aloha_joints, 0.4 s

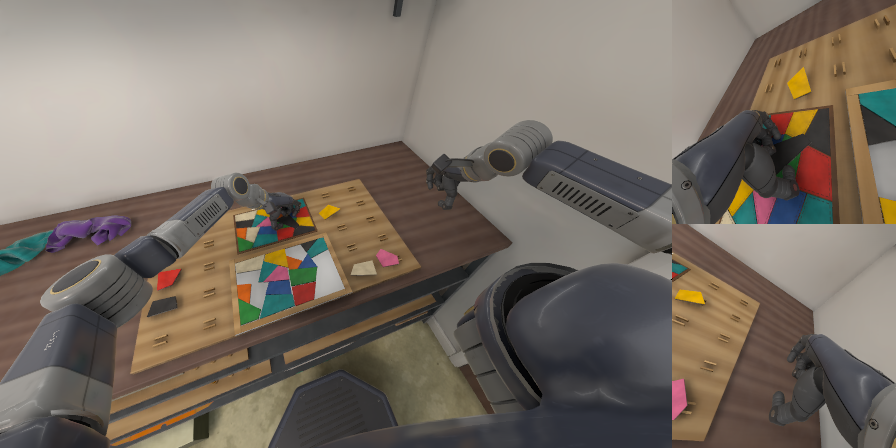R joints 96 98 -86 110 81 -58 31, 430 -419 1011, 0 1 -100, 98 -20 0, 32, tips 15 14 109, 16 79 109, 6 44 74, -10 40 66, -22 39 60. L joints 7 72 -80 43 94 -52 -29, 623 -43 850, -9 -6 -99, -53 85 0, 28, tips 16 -17 107, 16 -76 107, 6 -44 74, -10 -40 66, -22 -39 60. Torso joints 557. Base. Camera 106 -28 1415, 61 -22 -76, -34 -94 0
[0.121, 1.261, -1.404, 0.754, 1.635, -0.908, -0.513, 0.29, 0.016, -0.017, 0.107, 0.016, -0.076, 0.107, 0.006, -0.044, 0.074, -0.010, -0.040, 0.066, -0.022, -0.039, 0.060, 1.680, 1.703, -1.498, 1.921, 1.409, -1.019, 0.541, 0.33, 0.015, 0.014, 0.109, 0.016, 0.079, 0.109, 0.006, 0.044, 0.074, -0.010, 0.040, 0.066, -0.022, 0.039, 0.060, 0.557, 0.000, 0.000, 0.000]

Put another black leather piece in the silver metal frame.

[0.119, 1.258, -1.404, 0.750, 1.636, -0.906, -0.516, 0.21, 0.016, -0.022, 0.107, 0.017, -0.071, 0.107, 0.006, -0.044, 0.074, -0.010, -0.040, 0.066, -0.021, -0.039, 0.059, 1.678, 1.703, -1.498, 1.920, 1.410, -1.019, 0.541, 0.34, 0.015, 0.014, 0.109, 0.016, 0.080, 0.109, 0.006, 0.044, 0.075, -0.010, 0.040, 0.066, -0.021, 0.039, 0.060, 0.557, 0.000, 0.000, 0.000]
